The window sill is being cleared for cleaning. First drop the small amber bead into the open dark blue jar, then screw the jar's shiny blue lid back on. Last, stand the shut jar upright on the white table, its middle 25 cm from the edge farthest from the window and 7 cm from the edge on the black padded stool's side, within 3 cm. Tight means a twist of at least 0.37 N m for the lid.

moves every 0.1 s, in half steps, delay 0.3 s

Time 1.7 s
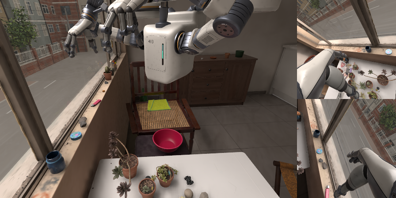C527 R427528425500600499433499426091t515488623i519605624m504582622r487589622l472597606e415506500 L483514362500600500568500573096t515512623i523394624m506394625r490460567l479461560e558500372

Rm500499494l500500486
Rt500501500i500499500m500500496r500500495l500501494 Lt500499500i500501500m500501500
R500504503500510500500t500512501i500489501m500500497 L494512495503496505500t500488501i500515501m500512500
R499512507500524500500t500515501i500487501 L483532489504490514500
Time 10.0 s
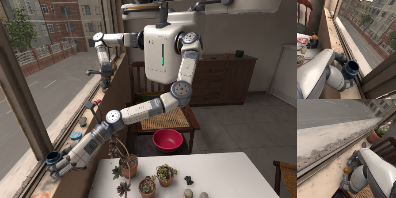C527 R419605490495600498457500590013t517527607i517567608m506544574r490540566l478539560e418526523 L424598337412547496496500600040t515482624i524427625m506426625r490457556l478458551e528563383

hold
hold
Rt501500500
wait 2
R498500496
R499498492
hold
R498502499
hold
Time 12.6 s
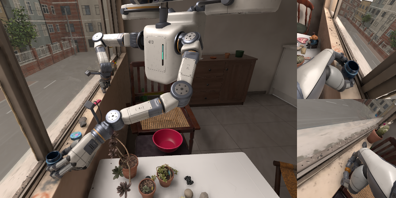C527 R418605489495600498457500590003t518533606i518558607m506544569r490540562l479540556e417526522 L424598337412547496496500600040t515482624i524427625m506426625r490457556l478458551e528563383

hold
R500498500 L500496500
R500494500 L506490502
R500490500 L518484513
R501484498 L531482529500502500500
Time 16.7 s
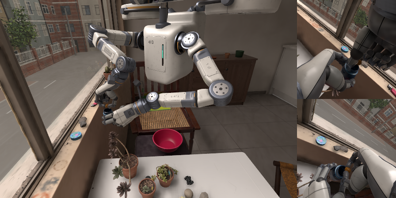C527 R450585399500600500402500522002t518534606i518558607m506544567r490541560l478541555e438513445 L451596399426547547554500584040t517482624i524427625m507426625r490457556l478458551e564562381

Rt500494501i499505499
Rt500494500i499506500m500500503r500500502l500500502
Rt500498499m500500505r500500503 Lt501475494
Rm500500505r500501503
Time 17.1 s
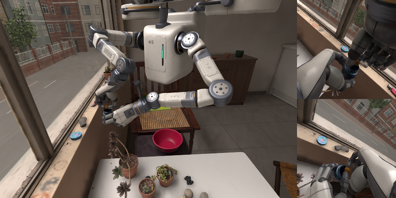C527 R450586398500600500402500521006t518531607i518561608m506544567r490541560l478541555e439514444 L451596399426547547554500584040t517482624i524427625m507426625r490457556l478458551e564562381

Rt500501500r500500502l500500502
Rm500500502r500500502
hold
Rr500500502l501499501
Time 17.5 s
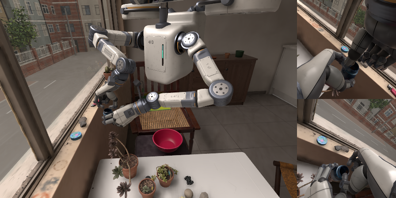C527 R450586398500600500402500521012t518528606i517566608m506543573r490542563l478541557e439514444 L451596399426547547554500584040t516482624i524427625m507426625r490457556l478458551e564562381

Rr500499501
R500498500500498500500r500499501
R495482496500494500500r500499501l501499501
R489464491500488500500
R483458489500478500500
R477458483500468500500
R476464479500464500500
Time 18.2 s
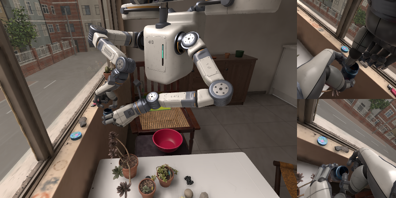C527 R450584398500600500402500519012t518528606i517566608m506543574r490540566l479539559e438513445 L451596399426547547554500584040t516482624i524427625m507426625r490457556l478458551e564562381

R474470478500464500500
R476476479500464500500
R476480482500466500500
R480486486500468500500
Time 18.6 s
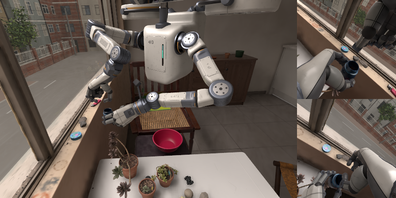C527 R445575395500600500400500498012t518528606i517566608m506543574r490540566l479539560e435507449 L451596399426547547554500584040t516482624i524427625m507426625r490457556l478458551e564562381

R489490491498474499500
R495494496498486499500
R498498499
hold
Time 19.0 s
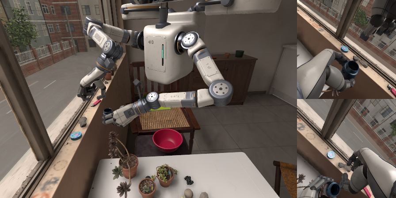C527 R440571391500600500404500473012t518528606i517566608m506543574r490540566l479539560e431504455 L451596399426547547554500584040t516482624i524427625m507426625r490457556l478458551e564562381

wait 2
Rt500498504i500504506m500500505
Rt500487514i498516515m499504522
Rt501475517i502529516m498525542
Rt499468512i505531509m500549543
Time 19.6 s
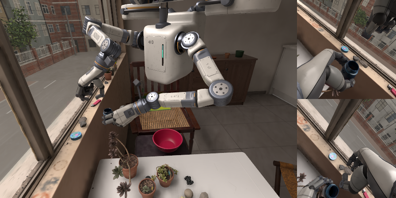C527 R440570390501600500406500467012t518528606i517566608m506543574r490540566l479539560e430504456 L451596399426547547554500584040t516482624i524427625m507426625r490457556l478458551e564562381

Rt499474503i507520501m501556526
Rt497485499i505509499m502535507
Rm501518500
hold
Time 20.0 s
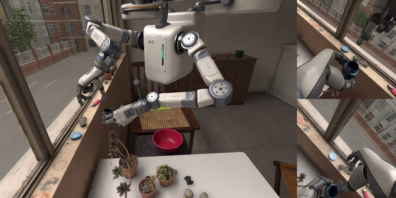C527 R440570390501600500406500467064t518503625i519597626m504567618r490540566l479539560e430504456 L451596399426547547554500584040t516482624i524427625m507426625r490457556l478458551e564562381

R498500499500496500500t499506501i500494501m500493500
R495504496500486500500t500516501i500485501m500488500
R492508494500474500500t500515501i500486501m500488500
R488512490500466500500t500512500i500489500m500488500
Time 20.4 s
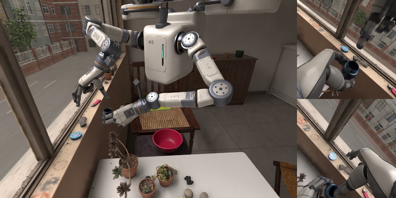C527 R440570390501600500406500467096t515488623i523605624m506606625r490540566l479539560e430504456 L451596399426547547554500584040t516482624i524427625m507426625r490457556l478458551e564562381

R483512489500462500500t500505500i500491500m500488500
R480514486500462500500t500505500i500498500m500498500r500500499l500500499
R480516483500460500500t500505500i500498500m500496500r501500500l500501500
R477518481499462502500t500503500m500498500r500500499
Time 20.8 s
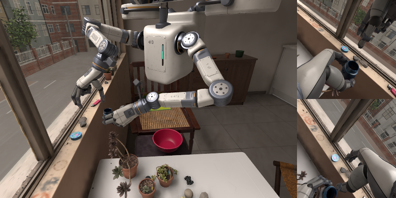C527 R438572388500600500413500451070t515505624i523589626m506591625r490540566l479539560e428505459 L451596399426547547554500584040t516482624i524427625m507426625r490457556l478458551e564562381

R474518481499462502500t500503500i500497500m500496500r500500498l500500498 Lt500475494
R474520481500462500500t500501500i501500500m500499500r499500500l500499500
R476522479500462500500t500505500i500498500m500498500r500500499l500500499
R476524479500462500500t500502500i500499500r500500501l500500501
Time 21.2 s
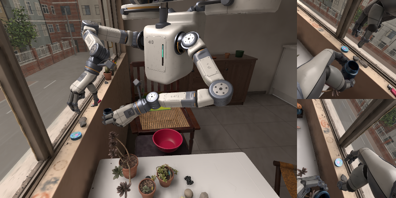C527 R434575385500600500431500428059t515510624i523585626m506584625r490540566l479540559e424508463 L451596399426547547554500584040t516482624i524427625m507426625r490457556l478458551e564562381

R474524481498462499500t500499500m500500499r500500501
R474526481497462500500m500501500
R477528481499462502500
R480528483500462500500 Lt503475494
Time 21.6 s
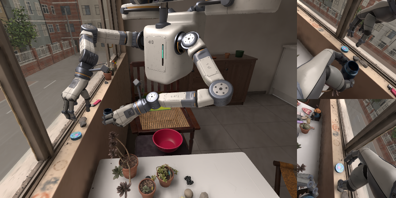C527 R428580380500600501455501411053t515514624i524583626m506581625r490540565l478539559e421513466 L451596399426547547554500584040t515482624i524427625m507426625r490457556l478458551e564562381

R483530486500464500500
R485532487499474502500
R488532490499486502500
R492520494
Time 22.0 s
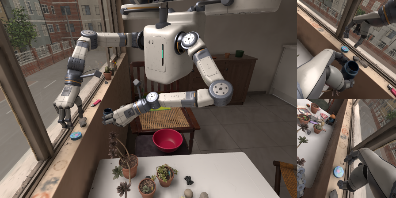C527 R423586376500600500482500402056t515511624i524583626m506583625r490540566l478539559e420520465 L451596399426547547554500584040t515482624i524427625m507426625r490457556l478458551e564562381

hold
hold
hold
R503516497500506500500
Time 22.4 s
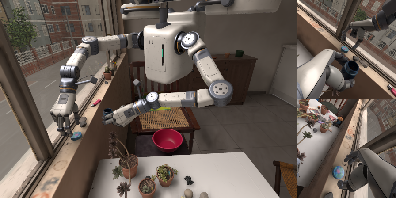C527 R420592374500600500494500400056t515511624i524583626m506583625r490540566l478539559e421526463 L451596399426547547554500584040t515482624i524427625m507426625r490457556l478458551e564562381

R504530495500510500500
R505534497500508500500
R501526498
R500516500
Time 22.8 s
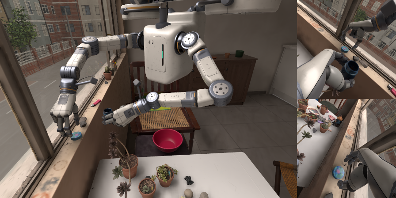C527 R421593374500600500492500400056t515511624i524583626m506583625r490540566l478539559e422527463 L451596399426547547554500584040t515482624i524427625m507426625r490457556l478458551e564562381

hold
hold
hold
R500500500
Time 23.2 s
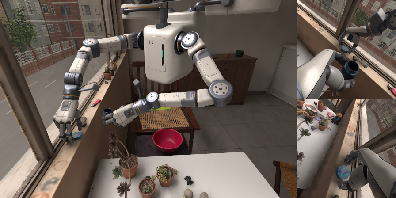C527 R421599373500600500489500401056t515511624i524583626m506583625r490540566l478539559e423529461 L451596399426547547554500584040t515482624i524427625m507426625r490457556l478458551e564562381

R500502500
R500504500
R500506500
R500506500 Lt504475494
hold
R500504500
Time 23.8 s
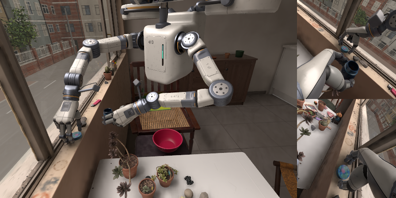C527 R421599373500600500489500401056t515511624i524583626m506583625r490540566l478539559e423529461 L451596399426547547554500584040t515482624i524427625m507426625r490457556l478458551e564562381

R500506500
R500500500
hold
hold
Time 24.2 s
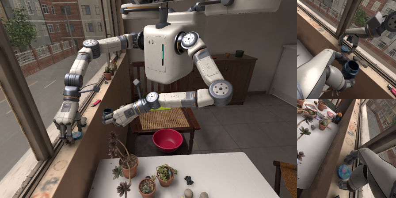C527 R421600373500600499489499401056t515511624i524582626m506582625r490540566l478539559e423530461 L452596399426547547554500584040t517482624i524427625m507426625r490457556l478458551e564562381

hold
Lt501475494
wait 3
R502498501
hold
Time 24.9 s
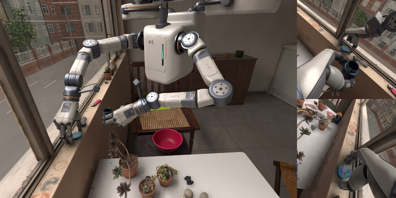C527 R421600373500600500489500401056t515511624i524582626m506582625r490540566l478539559e423530461 L451596399426547547554500584040t517482624i524427625m507426625r490457556l478458551e564562381

hold
Rt500502500i500498500m500497500
Rt500505500i500496500m500495500
Ri500496500m500495500
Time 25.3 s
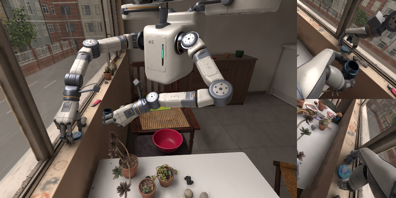C527 R421600373500600500489500401056t515511624i524582626m506582625r490540566l478539559e423530461 L451596399426547547554500584040t516482624i524427625m507426625r490457556l478458551e564562381

Rt500504500i500495500m500495500
Rt500504500i500495500m500495500
Rt500504500i500494500m500495500
Rt500504500i500494500m500495500
Rt500504500i500494500m500495500
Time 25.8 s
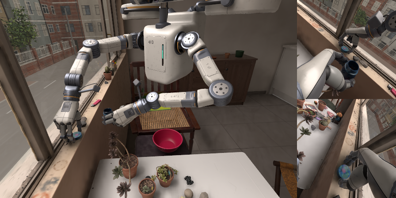C527 R421600373500600500489500401046t515516624i524578626m506577625r490540566l478539559e423530461 L451596399426547547554500584040t516482624i524427625m507426625r490457556l478458551e564562381

Rt500501500i500498500m500499500
Rt500509499i500496499m500496499r500500499l501500499
Rt501517496i499493498m500493497r500500497l501500497
Rt502522494i499490497m500491496
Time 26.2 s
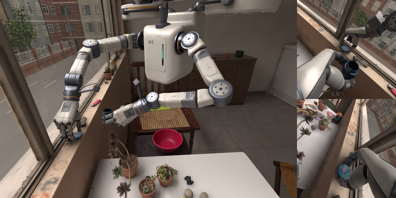C527 R421600373500600500489500401038t515518625i524571626m506571626r490540566l478539559e423530461 L451596399426547547554500584040t516482624i524427625m507426625r490457556l478458551e564562381

Rt502521495m500491497r500500497l501500497
Rt502521495i499488497m500489497r500500497
Rl501501498
Rr500500497l500500498 Lt500475494
